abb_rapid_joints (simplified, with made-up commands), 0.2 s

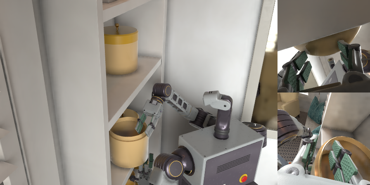R joints 77 -10 -50 101 99 -80 -15, 241 283 1436, -45 69 -57, 83 55 1, 40. L joints -27 36 -20 121 19 99 101, 269 250 1223, 0 -1 100, -71 70 1, 80. Torso joints 483. Camera -756 811 2172, 81 -41 -43, -45 -89 0
T_ROB_R: MoveAbsJ [76.7,-9.7,-50.3,101.5,98.8,-79.9,-15.1], v10, fine, tool0;
T_ROB_R: g_MoveTo 40.0;
T_ROB_L: MoveAbsJ [-27.0,36.4,-20.5,120.9,19.3,98.7,100.8], v10, fine, tool0;
T_ROB_L: g_MoveTo 79.6;
Set_torso [482.9];

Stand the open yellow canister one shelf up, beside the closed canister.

T_ROB_R: MoveAbsJ [76.5,-9.7,-50.6,101.6,98.5,-79.6,-15.0], v20, fine, tool0;
T_ROB_L: MoveAbsJ [-26.9,36.4,-20.5,120.9,19.4,98.7,100.8], v10, fine, tool0;
